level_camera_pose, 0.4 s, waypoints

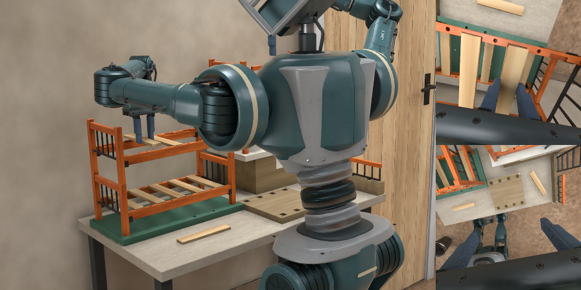R 205 124 1732, 0 100 -1, 79 0 61, 110. L -226 356 1628, 0 100 0, -79 0 -61, 29. Base. Camera 1406, -1 23 97, 100 4 0
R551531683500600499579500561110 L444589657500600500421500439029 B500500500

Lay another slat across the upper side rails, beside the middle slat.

R551531683500600500579500561110 L444591657500600500421500438018
